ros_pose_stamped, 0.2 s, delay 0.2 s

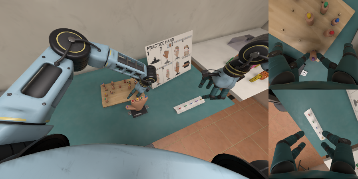R 390 -319 201, 0 0 -100, 100 -4 0, 45, tips 19 -31 131, 19 31 131, -19 31 131, -19 -31 131. L 457 11 40, 15 21 -97, 81 -58 0, 112, tips 19 84 122, 19 -84 122, -19 -15 131, -19 16 131. Base. Camera 124 5 568, 55 6 -83, 10 -99 0
right_pose: {position: {x: 0.3897, y: -0.3189, z: 0.2012}, orientation: {x: 0.722, y: 0.692, z: 0.001, w: 0.001}}
right_gripper: {position: 0.0454}
right_thumb: {thumb_x: 0.0188, thumb_y: -0.0305, thumb_z: 0.1307}
right_index: {index_x: 0.0186, index_y: 0.0311, index_z: 0.1310}
right_middle: {middle_x: -0.0186, middle_y: 0.0311, middle_z: 0.1312}
right_ring: {ring_x: -0.0186, ring_y: -0.0308, ring_z: 0.1311}
left_pose: {position: {x: 0.4573, y: 0.0109, z: 0.0395}, orientation: {x: -0.882, y: -0.453, z: -0.117, w: 0.060}}
left_gripper: {position: 0.1117}
left_thumb: {thumb_x: 0.0186, thumb_y: 0.0838, thumb_z: 0.1219}
left_index: {index_x: 0.0186, index_y: -0.0835, index_z: 0.1220}
left_middle: {middle_x: -0.0186, middle_y: -0.0154, middle_z: 0.1311}
left_ring: {ring_x: -0.0186, ring_y: 0.0156, ring_z: 0.1312}
base: {forward: 0.0000, left: 0.0000, turn_left: 0.000}

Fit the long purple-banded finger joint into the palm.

right_thumb: {thumb_x: 0.0187, thumb_y: -0.0312, thumb_z: 0.1305}
right_index: {index_x: 0.0186, index_y: 0.0317, index_z: 0.1312}
right_middle: {middle_x: -0.0186, middle_y: 0.0317, middle_z: 0.1312}
right_ring: {ring_x: -0.0186, ring_y: -0.0312, ring_z: 0.1310}
left_pose: {position: {x: 0.4561, y: 0.0117, z: 0.0670}, orientation: {x: -0.874, y: -0.468, z: -0.116, w: 0.063}}
left_thumb: {thumb_x: 0.0186, thumb_y: 0.0840, thumb_z: 0.1217}
left_index: {index_x: 0.0186, index_y: -0.0833, index_z: 0.1219}
left_middle: {middle_x: -0.0186, middle_y: -0.0009, middle_z: 0.1259}
left_ring: {ring_x: -0.0186, ring_y: 0.0010, ring_z: 0.1259}
base: {forward: 0.0000, left: -0.0001, turn_left: 0.000}
